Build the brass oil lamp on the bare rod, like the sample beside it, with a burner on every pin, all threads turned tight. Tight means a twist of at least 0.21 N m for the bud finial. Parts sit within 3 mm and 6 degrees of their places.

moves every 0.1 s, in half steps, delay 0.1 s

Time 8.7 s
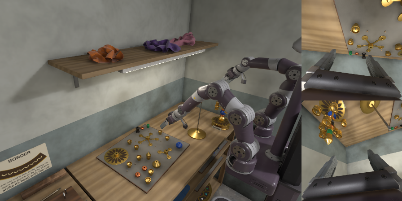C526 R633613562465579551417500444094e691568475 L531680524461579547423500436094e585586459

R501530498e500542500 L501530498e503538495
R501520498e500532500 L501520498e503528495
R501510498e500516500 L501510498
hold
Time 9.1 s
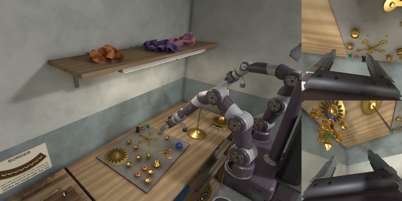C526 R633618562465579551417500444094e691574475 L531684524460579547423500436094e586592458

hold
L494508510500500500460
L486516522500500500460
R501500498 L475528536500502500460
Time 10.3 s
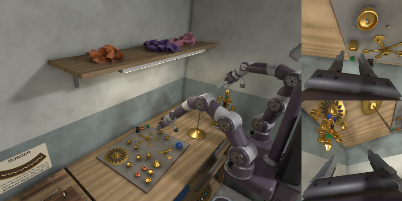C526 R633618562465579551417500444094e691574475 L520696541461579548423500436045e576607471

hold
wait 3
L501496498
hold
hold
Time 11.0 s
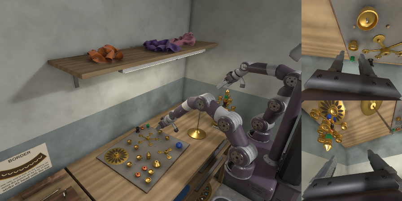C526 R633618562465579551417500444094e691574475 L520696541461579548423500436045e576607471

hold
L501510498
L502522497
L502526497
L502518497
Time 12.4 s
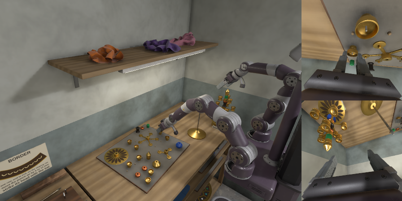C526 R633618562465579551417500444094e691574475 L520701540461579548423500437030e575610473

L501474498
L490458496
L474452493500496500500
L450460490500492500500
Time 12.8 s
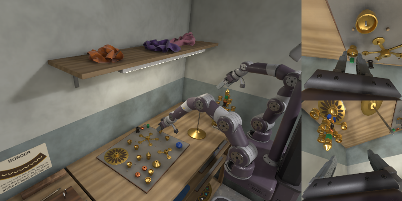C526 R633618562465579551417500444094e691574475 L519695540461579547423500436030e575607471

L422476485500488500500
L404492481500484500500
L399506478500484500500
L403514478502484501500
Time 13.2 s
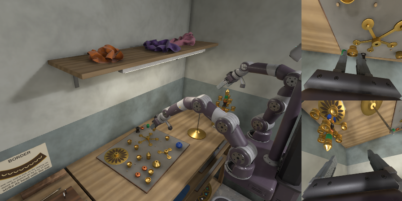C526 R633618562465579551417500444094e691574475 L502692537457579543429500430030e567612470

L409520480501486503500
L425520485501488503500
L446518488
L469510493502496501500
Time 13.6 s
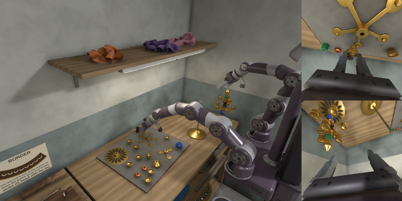C526 R633618562465579551417500444094e691574475 L485696534454579540435500424030e559623470

hold
hold
hold
L501498498
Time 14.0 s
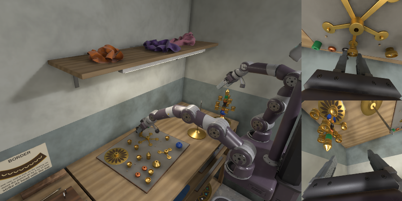C526 R633618562465579551417500444094e691574475 L482697533453579540436500423030e558625470

hold
L502502501
L502504501
L502508501
L503508499
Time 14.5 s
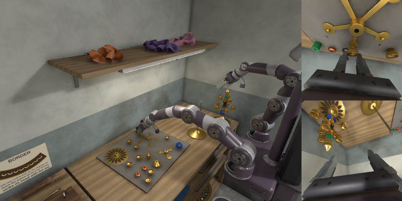C526 R633618562465579551417500444094e691574475 L482698534453579540436500423030e558626470

L503512499
L500512500
hold
hold
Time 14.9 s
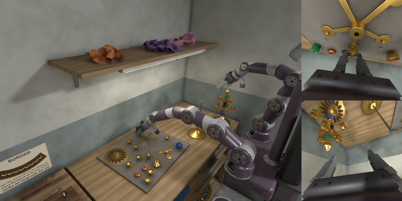C526 R633618562465579551417500444094e691574475 L482700534453579540436500423030e558627470

hold
hold
L501500498500500500515
hold
L501500498
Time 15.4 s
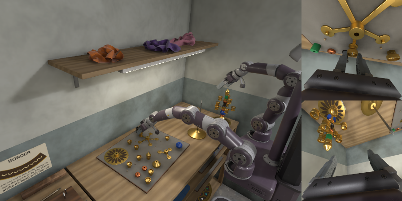C526 R633618562465579551417500444094e691574475 L482700534453579540436500423045e558627470

hold
L501488498
L501472498
L494458487500498500500
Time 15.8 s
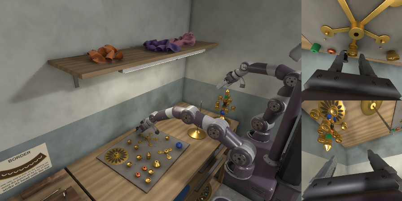C526 R633618562465579551417500444094e691574475 L482698534453579540436500423045e558626470

L479456469500494500500
L461466448500488500500
L448486428500484500500
L441500417500484500500
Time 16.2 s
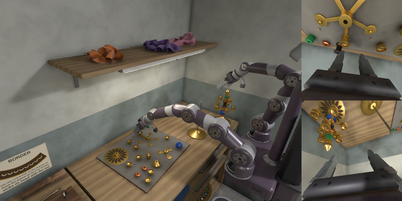C526 R633618562465579551417500444094e691574475 L475692524450579536442500419045e556622465

L443514418500484500500
L452516433499486502500
L467516451499490502500
L482510472499494502500
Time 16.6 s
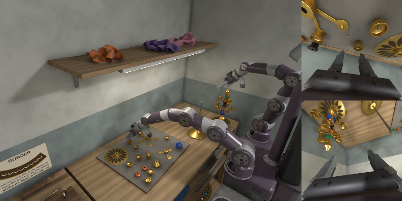C526 R633618562465579551417500444094e691574475 L465695510447579531450500414045e551625460

L494504487
hold
hold
hold
hold
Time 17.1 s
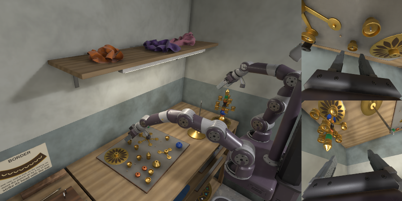C526 R633618562465579551417500444094e691574475 L464696509446579530451500413045e551626459

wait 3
L503508502
L503520502
L503524499
L501518498
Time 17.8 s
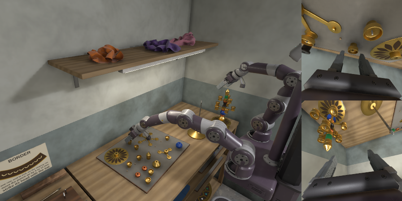C526 R633618562465579551417500444094e691574475 L464700509446579530451500413045e550628460

L503508499
L503502499
hold
hold
L501498498500500500460
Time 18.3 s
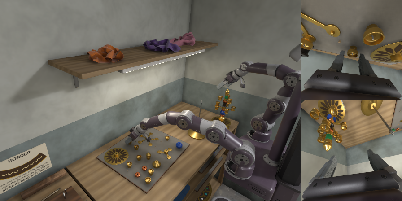C526 R633618562465579551417500444094e691574475 L464701509446579530451500413045e550628460

L503498499500500500460
L503498499500500500460
hold
L500488500
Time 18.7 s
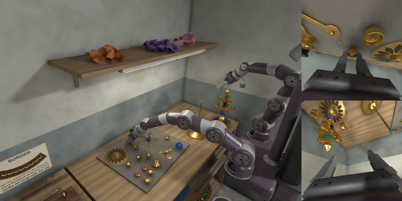C526 R633618562465579551417500444094e691574475 L464701509446579530451500413030e550628460

L502472501
L510456506500502500500
L526448518500504500500
L546448535500508500500
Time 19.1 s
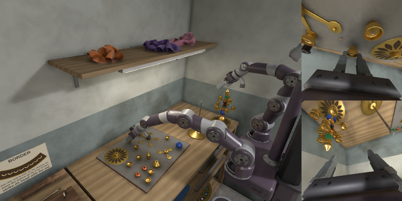C526 R633618562465579551417500444094e691574475 L465695510447579531450500413030e552623460

L565456551500514500500
L577470561500516500500
L580482565501518498500
L581498566501518498500
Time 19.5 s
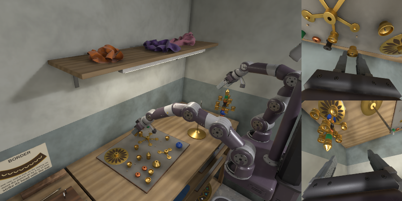C526 R633618562465579551417500444094e691574475 L479688521449579535442500418030e560614464

L581510566500518500500
L577520561500516500500
L570530555500516500500
L557532544501514498500
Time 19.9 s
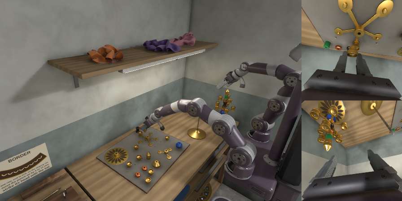C526 R633618562465579551417500444094e691574475 L494691534454579541433500426030e566613469

L541528530501510498500
L523514516
L510506506500502500500
L504500500
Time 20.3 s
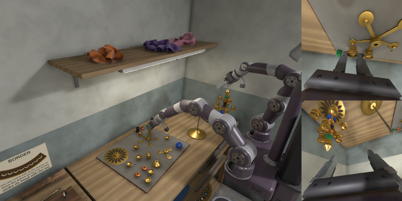C526 R633618562465579551417500444094e691574475 L502696540457579544429500430030e568615472

hold
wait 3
L499498497
hold
hold
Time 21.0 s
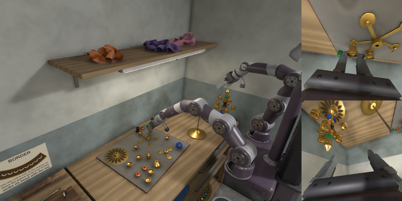C526 R633618562465579551417500444094e691574475 L502696540457579544429500430030e568615472

hold
L501500498
L498504499
L498506499
L500508500
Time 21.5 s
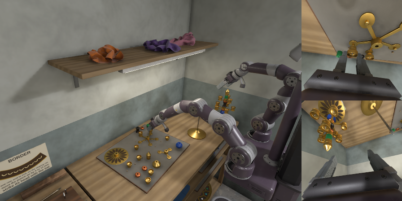C526 R633618562465579551417500444094e691574475 L501697540457579544429500430030e567616472

L501508498
L501508498
L501508498
L500510500
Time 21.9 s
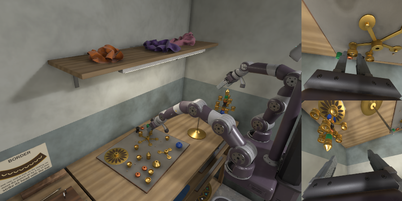C526 R633618562465579551417500444094e691574475 L501699540457579544429500430030e567617472

L501506498
hold
hold
L501500498500500500515
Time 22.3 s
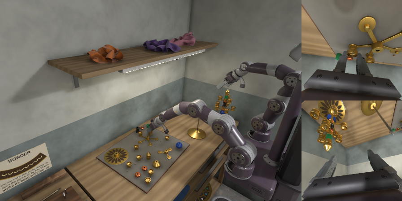C526 R633618562465579551417500444094e691574475 L501700540457579544429500430030e567618472

hold
hold
hold
L501488498
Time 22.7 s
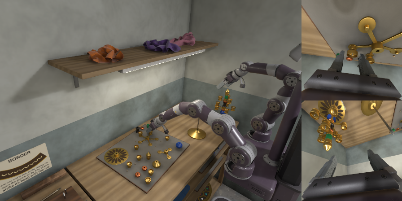C526 R633618562465579551417500444094e691574475 L501701540457579544429500430045e567618473

L501474498
L494462487500496500500
L485458467500494500500
L472462446500490500500
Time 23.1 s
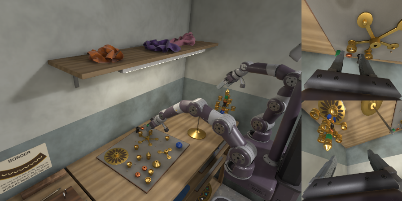C526 R633618562465579551417500444094e691574475 L500694537456579543430500429045e567614470

L460470424500486500500
L454482411500482500500
L452494407500480500500
L452502407500480500500
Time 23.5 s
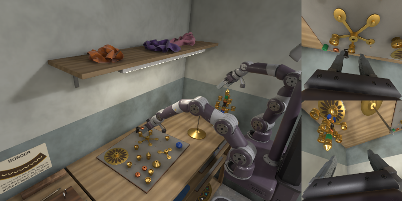C526 R633618562465579551417500444094e691574475 L491690520451579538439500421045e565609462

L452508407498482499500
L453514408498482499500
L455516416500482500500
L465518431499484502500
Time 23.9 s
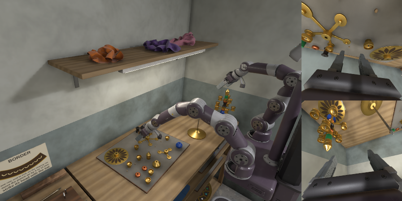C526 R633618562465579551417500444094e691574475 L481693502447579531450501414045e560609455

L476514450499490502500
L487508471499494502500
L495502485
hold
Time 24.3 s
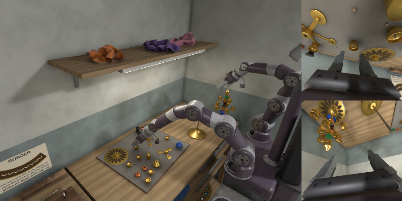C526 R633618562465579551417500444094e691574475 L477696495445579528454500411045e558610452

L503498499500500500500
hold
hold
L503510499
L503522499
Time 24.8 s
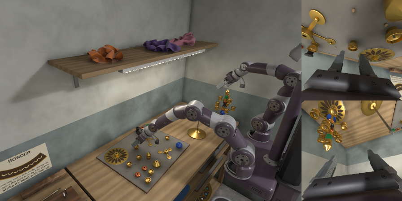C526 R633618562465579551417500444094e691574475 L477697495445579528454500411045e558611452

L503524499
L503518499
hold
hold
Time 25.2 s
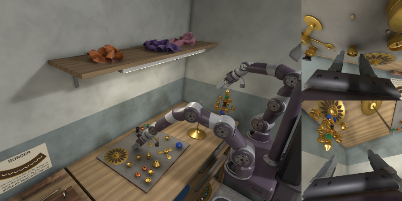C526 R633618562465579551417500444094e691574475 L477701495445579528454500411045e557613453

hold
hold
L500498500500500500460
L500498500500500500460
L503498499500500500469
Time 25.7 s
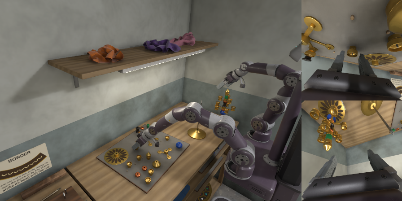C526 R633618562465579551417500444094e691574475 L477701495445579528454500411031e557613453

L503498499
L503494499
L502480501
L503464507500502500500
L509456524500506500500
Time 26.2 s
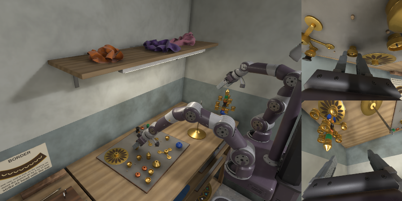C526 R633618562465579551417500444094e691574475 L477699495445579528454500411030e558611453

L514460546500510500500
L519480568500512500500
L521502576502514501500
L520516564502512501500
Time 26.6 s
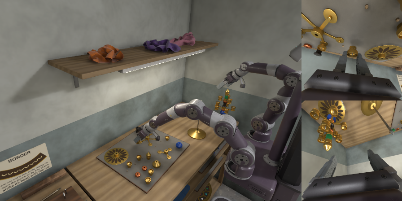C526 R633618562465579551417500444094e691574475 L480693506448579532448500415030e560611458

L514518542
L508510521500504500500
hold
hold
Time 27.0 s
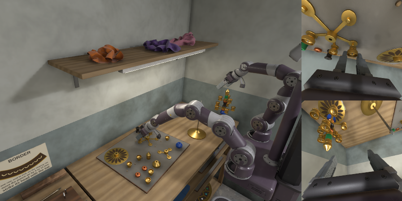C526 R633618562465579551417500444094e691574475 L482697513449579534444500417030e560614461

hold
L501500498
L500504500
L500506500
